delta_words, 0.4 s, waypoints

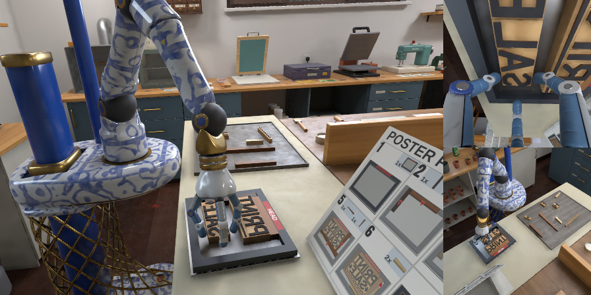R -21 415 501, 5 97 -26, 94 -13 -31, 62, tips 0 -40 146, 34 20 147, -33 19 146. Base. Camera 452, -2 39 92, 100 4 0

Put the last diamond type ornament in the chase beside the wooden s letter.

R up 7 open 1t500499500i500500500m499501500 B500500500
